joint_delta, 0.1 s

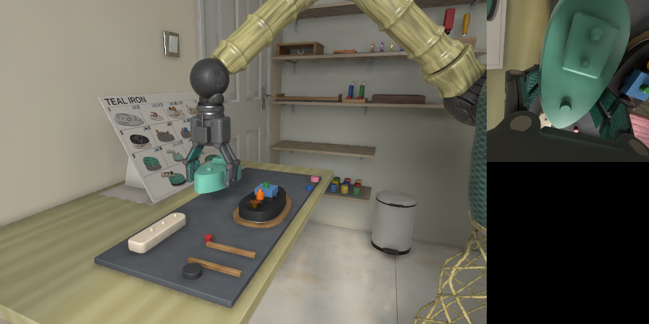R joints 134 7 19 90 -25 -50 144, 826 -125 84, 1 0 -100, -88 48 -1, 88. Torso joints 512. Camera 830 582 306, -11 -96 -25, -99 12 0

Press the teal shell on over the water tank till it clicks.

R504525530515456484390491
